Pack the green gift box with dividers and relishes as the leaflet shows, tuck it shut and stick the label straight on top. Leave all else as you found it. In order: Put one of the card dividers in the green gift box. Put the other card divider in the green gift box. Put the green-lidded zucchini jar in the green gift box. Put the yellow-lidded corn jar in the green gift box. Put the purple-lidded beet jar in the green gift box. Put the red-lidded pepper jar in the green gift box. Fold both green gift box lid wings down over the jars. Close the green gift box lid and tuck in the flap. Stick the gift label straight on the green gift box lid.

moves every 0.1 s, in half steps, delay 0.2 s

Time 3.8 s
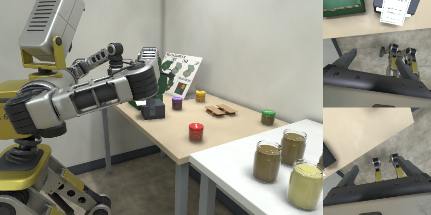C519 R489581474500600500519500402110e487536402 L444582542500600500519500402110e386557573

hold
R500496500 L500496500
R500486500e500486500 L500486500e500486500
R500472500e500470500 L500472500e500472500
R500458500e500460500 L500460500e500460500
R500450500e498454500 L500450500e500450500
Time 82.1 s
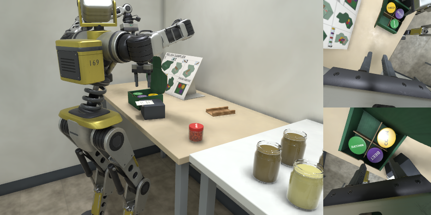C519 R473583579500600500596500470064e526504536 L452528645514598485426500432028e386495615

L502500498 B496500451
B496500445
B495500439
L502500500 B495501434
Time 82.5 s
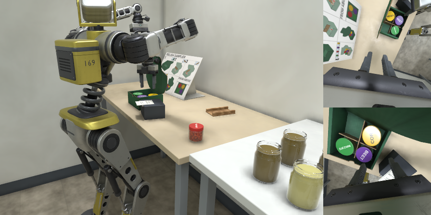C519 R482583572500600500591500459064e529504523 L468528640512598483419500442028e400495619

B494501430
B494500426
R500500498 B494500422
L502498498500502500500 B493501420
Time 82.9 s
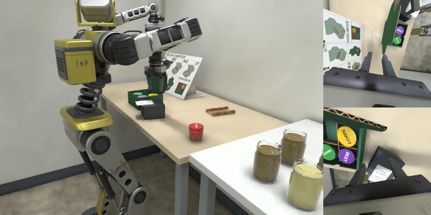C519 R493583558500600500581500442064e529504501 L493528628508598481409500459028e422495620

B493501418
L498500500 B493500417
B494500417
B494501418
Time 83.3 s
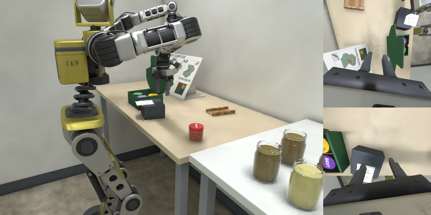C519 R502583539500600500565500424064e524504474 L519528606503598479401500483028e449495616

B494501419
B493500421
B494500424
B494500428
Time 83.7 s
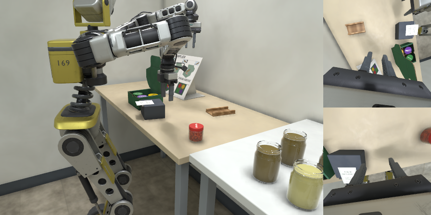C519 R507583517500600500544500410064e512504449 L540528578498598479400499508028e474495605

B495501433
B495501437
B495500443
B496500449
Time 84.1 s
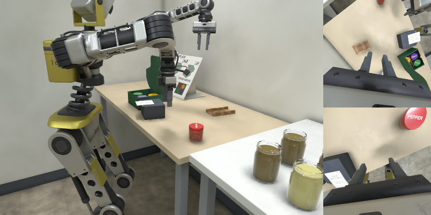C519 R506583498500600500523500403064e497504430 L552528550493598480405499530028e494495591

B497500456
R502500502 L500500504 B497500462
L500500504500498500500 B497500470
B498500477
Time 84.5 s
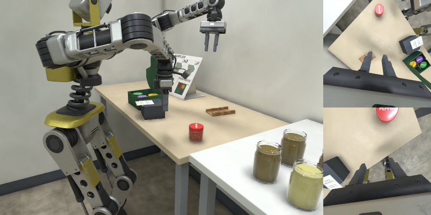C519 R503583484500600500508500400064e483504419 L557528528490598482410500544028e506495578

B499500485
R500500502 L500500502
L500500502 B494500499
B483500500
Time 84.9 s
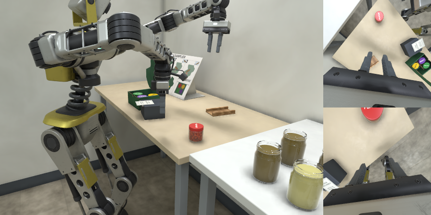C519 R501583478500600500500500400064e476504415 L558528518489598482414499550028e511495571

B469500500
B456500500
B447500500
B441500500
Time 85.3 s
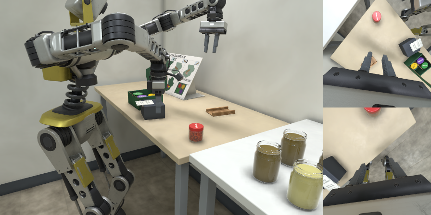C519 R495583480500600500500500400064e470504417 L552528520489598482414499550028e504495574

B439500500
B440500500
B446500500
B454500500
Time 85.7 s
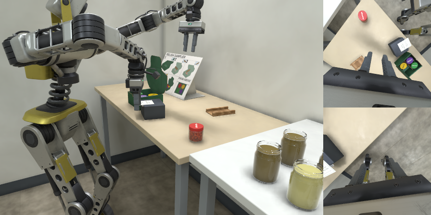C519 R471583488500600500500500400064e446504425 L528528528489598482414499550028e481495582

B466500500
B479500500
B492500501
B500500506
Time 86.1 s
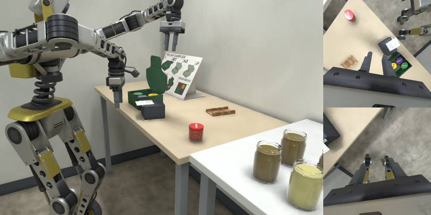C519 R452583495500600500500500400064e427504432 L508528535489598482414500550028e461495589

B502500516
B500500528
L499500504 B499500539
L499500504 B499500548
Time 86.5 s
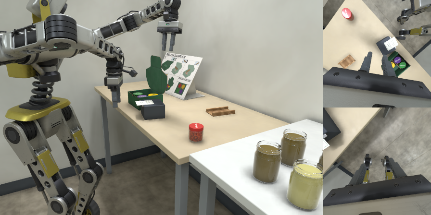C519 R451583497500600500502500400064e427504434 L507528538490598482413499548028e458495591

R500500502 B500500556
B500500563
R500500502 L498500502 B500500569
B499500574
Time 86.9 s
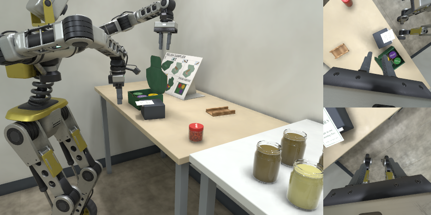C519 R452583510500600500516500401064e438504443 L502528559492598481407500536028e446495604

B500500578
B500500579
B500500579
B500500577
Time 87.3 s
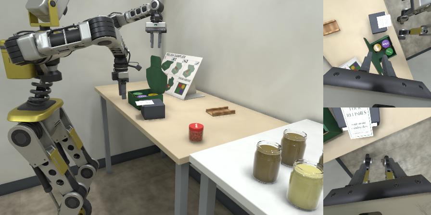C519 R452583530500600500537500407064e452504462 L489528588497598480401500514028e425495620

B500500574
B500500569
B500500563
B500500555
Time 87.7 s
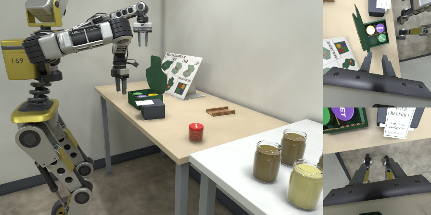C519 R446583550500600500558500419064e462504484 L469528616502598479400500491028e399495631

B500500546
L502500498 B500500537
B500500527
B500500516
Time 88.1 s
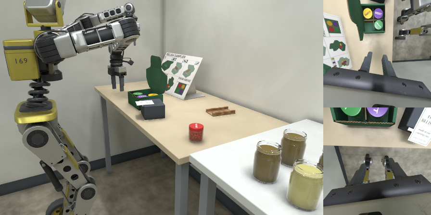C519 R439583563500600500571500430064e466504501 L450528632505598480403500474028e379495636

R502500498 L504500498
hold
L502500500
hold
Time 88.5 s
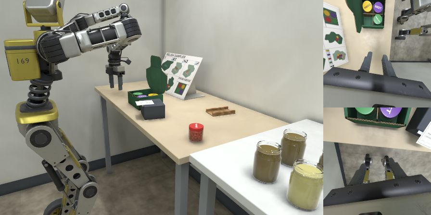C519 R436583567500600500575500434064e467504507 L444528636506598480405500469028e372495636

hold
hold
R532502468504496498503
R565502437506492497504
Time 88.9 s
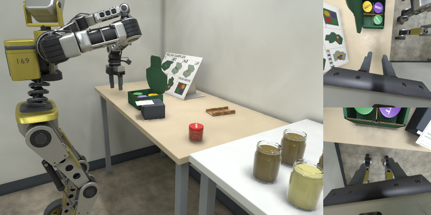C519 R437583567500600500575500434064e467504506 L444528636506598480405500469028e373495636

R577502422508490497500
R577504422507490495500e525496394
R575504426507490495500e515496395
R575504426505490495504e509502394
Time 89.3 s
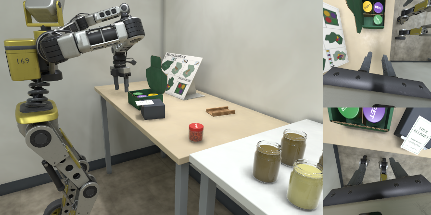C519 R448583556502600504578501437068e473504491 L444528636506598480405500469028e373495636

R575504424506490497500e501508395
R575502424508490497500e493510394
R575502426507490495500e485512399
R575504424505490495503
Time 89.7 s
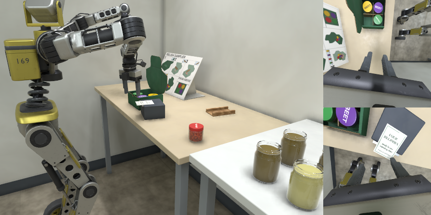C519 R464584540504599510583502444072e475505468 L444528636506598480405500469028e373495636

R575504426507490495500
R577502426507490495500
R577502424505492495500
R575504424505492495504e468516437
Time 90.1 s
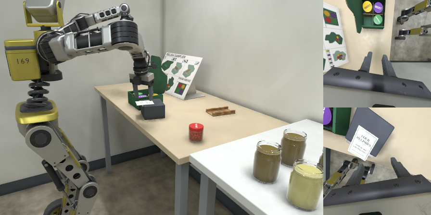C519 R480585524506598516587503450075e470508446 L444528636506598480405500469028e373495636

R573504426507490495500e469514447
R575502426507488495500e472516457
R575502424508490497500e475514465
R575502426508490497503
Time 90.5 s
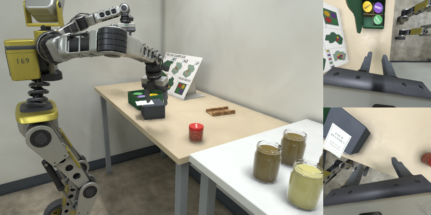C519 R497585507508597522590502457079e463513432 L444528636506598480405500469028e373495636

R575502426507490495500
R575504426505490495500
R575502426505490495500
R575502426507490495504
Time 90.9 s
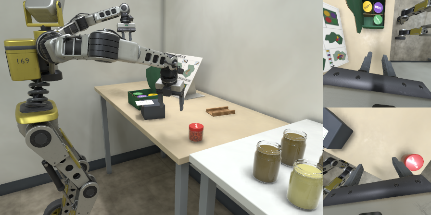C519 R513586491509595529593503464082e459516426 L444528636506598480405500469028e373495636

R575502424507490495500
R570502431507490495500
R543502458503494496500e515502520
hold
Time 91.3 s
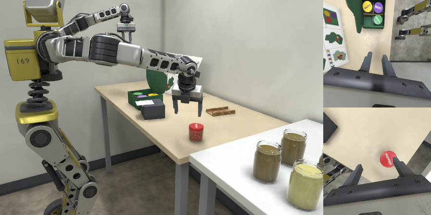C519 R530586474509593534596502471086e460518427 L444528636506598480405500469028e373495636

R502498500
hold
R502506500
R503536512
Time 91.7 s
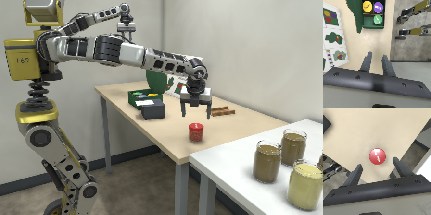C519 R535586469510593536596500474086e462519430 L444528636506598480405500469028e373495636

R507566523
R507566523
R506548515
R503524508
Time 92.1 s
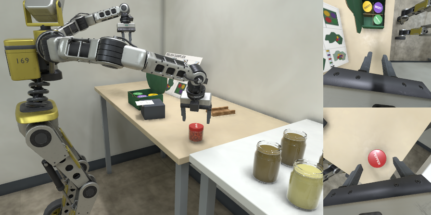C519 R536594471510593536596500473086e464521433 L444528636506598480405500469028e373495636

hold
hold
R500500500500500498460
R500500500500500498460
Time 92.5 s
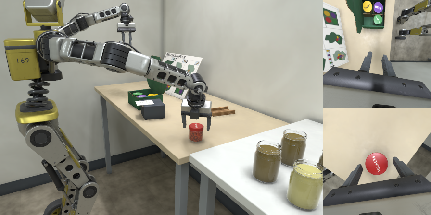C519 R537600474510593536596500473086e466524436 L444528636506598480405500469028e373495636

R498500498500500500476
hold
hold
R500500500
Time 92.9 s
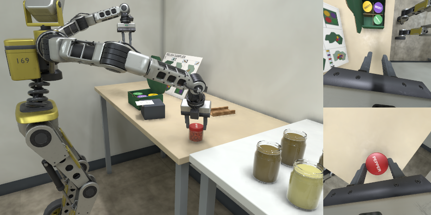C519 R537600473510593536596500473059e466524435 L444528636506598480405500469028e373495636

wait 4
R500462500
R499426504e492466485 Le500502500
R493420521e492462487
R481436541
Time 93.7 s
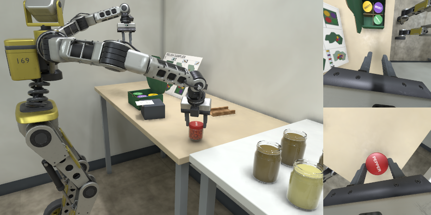C519 R537595473510593536596500473059e465523435 L445528636506598480405499469028e373495636

R470458564
R462474583
R457482594
R454480598e510480519
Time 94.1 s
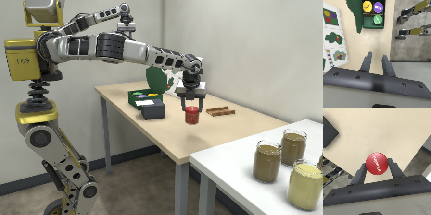C519 R532584484510593536596500473059e463517432 L444528636506598480405499469028e373495636

R454480598
R453482595
R453484595
R454482597
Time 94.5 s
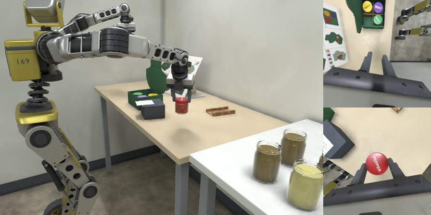C519 R522580505510593536596499473059e465513435 L444528636506598480405499469028e373496636

R456482598e521476552
R456482596e519472556
R455484594e518476560
R455486594e516480564
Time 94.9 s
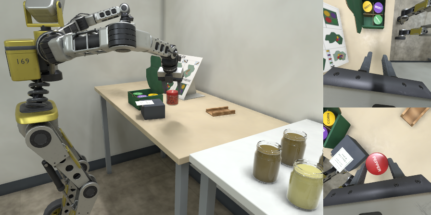C519 R512576526510593536596500473059e470509445 L444528636506598480405500469028e373496636

R456488596e515484573
R456490596e512486577
R456494596e508490582
R458498596e502490584
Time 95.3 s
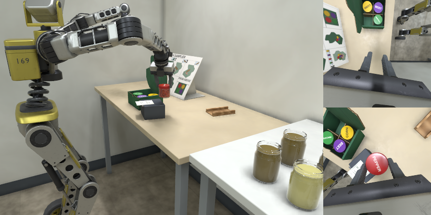C519 R502574547510593536596500473059e473505459 L444528636506598480405500469028e373495636

R458502596
R458504596
R458504596
R460508596e483508591
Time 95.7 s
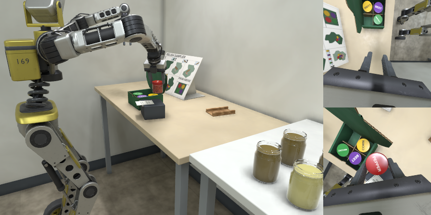C519 R493574568510593536596500473059e474503478 L444528636506598480405499469028e373496636

R460510596e475508594
R460510596
R460510596
R463510589
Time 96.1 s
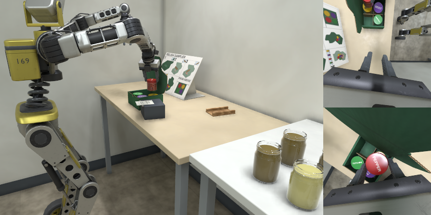C519 R484576589510593536596500473059e471505498 L444528636506598480405500469028e373495636

R477504555
R492500517
hold
hold
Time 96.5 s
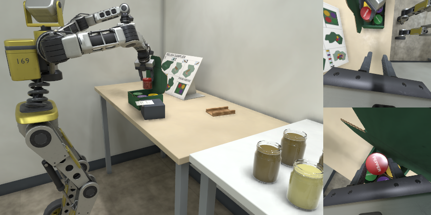C519 R477578605510593536596500473059e463511515 L444528636506598480405500469028e373495636

hold
R500498500
hold
R502496500
hold
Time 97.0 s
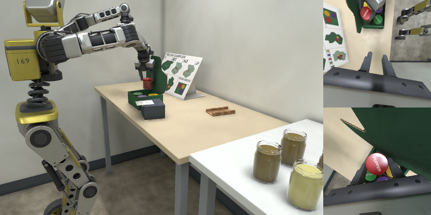C519 R478578604510593536596500473059e463511515 L444528636506598480405500469028e373495636

hold
R500500500
hold
R500516500
R500546500e497518510
R498564500
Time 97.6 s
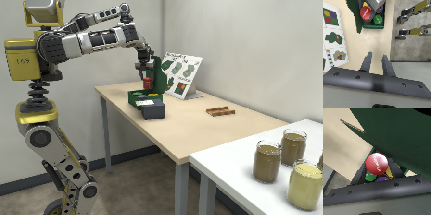C519 R478578604510593536596500473059e463511515 L444528636506598480405500469028e373495636

R498564500
R498556500
R500548500
R500538500
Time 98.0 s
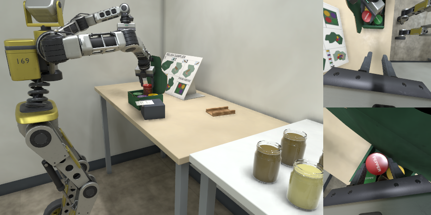C519 R478590605510593536596500473059e463516517 L444528636506598480405500469028e373495636

R498528498
R498516498
R500506500
R500502500500498500510
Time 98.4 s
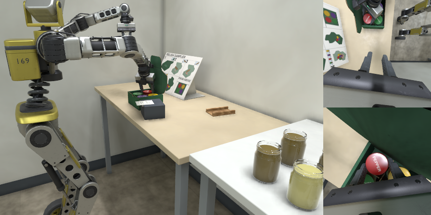C519 R478599604510593536596500473059e462522518 L444528636506598480405500469028e373495636

R500500500500498500506
hold
hold
hold
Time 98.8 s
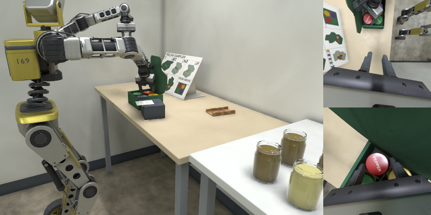C519 R478600604510593536597500474065e462523518 L444528636506598480405500469028e373495636

hold
R500486500 L526538499496494499500
R500468500 L552576498491488495500
R500456500e503466496 L564594498489488495500
R501452496500500500496 L564592498489486495500
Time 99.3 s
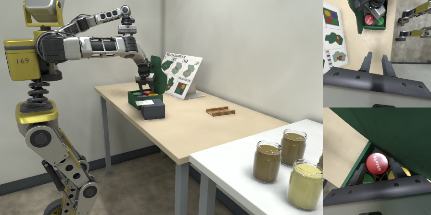C519 R477597604510593536597500474065e462522518 L448534636507597478406500466028e374497636

R509456475504492500500 L562590498489486493500
R518464453508482501495 L564590498489486493500e544542482
R528470434512474502500 L564590498491486493500
R531474426514470502495 L560584497491488495500
